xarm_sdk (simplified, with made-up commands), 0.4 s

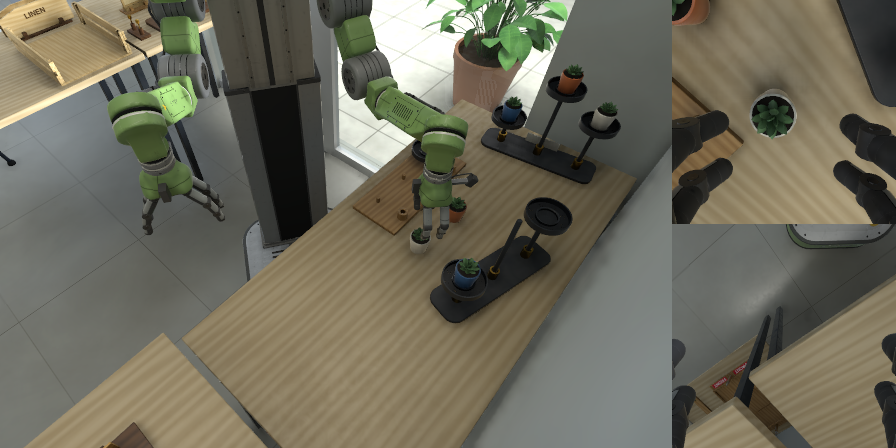R 387 -247 241, 0 0 -100, 0 100 0, 126, tips 18 -74 147, 18 74 147, -18 74 147, -18 -74 147. L 442 290 135, 1 2 -100, 99 -17 0, 73, tips 18 44 146, 18 -45 146, -18 -45 146, -18 45 147. Base. Camera 1015 -47 930, -61 12 -79, 22 97 -2
right.set_servo_cartesian([386.6, -246.5, 240.8, 180.0, -0.1, 180.0])
right.set_gripper_position(850)
right.move_thumb(18.4, -73.8, 146.7)
right.move_index(18.4, 73.7, 146.7)
right.move_middle(-18.4, 73.7, 146.7)
right.move_ring(-18.4, -73.6, 146.7)
left.set_servo_cartesian([442.0, 290.3, 135.3, 179.7, -1.3, 80.2])
left.set_gripper_position(494)
left.move_thumb(18.5, 44.5, 146.3)
left.move_index(18.4, -44.8, 146.5)
left.move_middle(-18.4, -44.7, 146.3)
left.move_ring(-18.4, 44.5, 146.5)
base.move(0.0, 0.0, 0.0)

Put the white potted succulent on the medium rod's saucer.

right.set_servo_cartesian([386.7, -246.6, 240.8, 180.1, -0.1, 180.0])
left.set_servo_cartesian([430.3, 287.3, 105.6, 179.9, 0.3, 80.4])
left.set_gripper_position(498)
left.move_thumb(18.5, 45.5, 146.3)
left.move_index(18.4, -45.4, 146.4)
left.move_middle(-18.4, -45.0, 146.3)
left.move_ring(-18.4, 44.8, 146.5)
